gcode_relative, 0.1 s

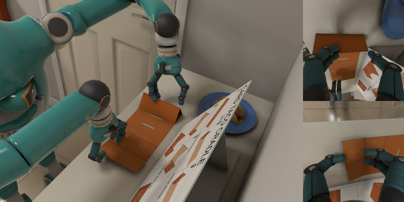R 423 95 24, -2 16 -99, -8 98 16, 41, tips 0 -28 128, 12 31 131, -12 31 131. L 460 341 68, 24 -17 -96, 97 13 22, 72, tips 0 45 146, 12 -44 147, -12 -45 146. Base. Camera 796 -266 686, -41 61 -68, 81 59 5

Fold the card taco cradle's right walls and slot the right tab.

T1 G91 G1 X-0.6 Y-0.4 Z-0.7 A0.2 B0.0 C0.0 S45.0
T1 M100 (thumb) 0.0 -1.5 0.2
T2 G91 G1 X0.0 Y0.0 Z0.0 A0.0 B0.0 C0.0 S76.4
